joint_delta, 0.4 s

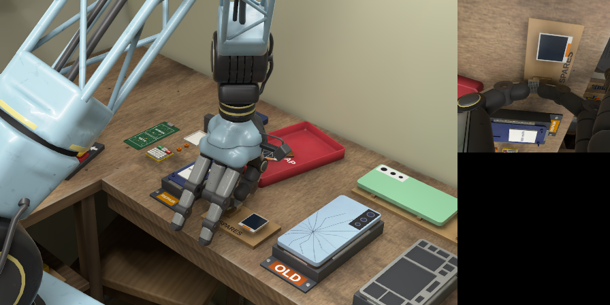R joints 20 41 31 117 -38 34 -138, 631 52 21, -2 0 -100, -100 6 2, 10, tips 0 -18 158, 30 113 166, 0 15 160, -30 114 166. Torso joints 475. Camera -268 -545 806, 70 47 -53, 57 -82 2

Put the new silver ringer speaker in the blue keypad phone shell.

R509489511500510512492490t500502499i500493504m500497499r500500500
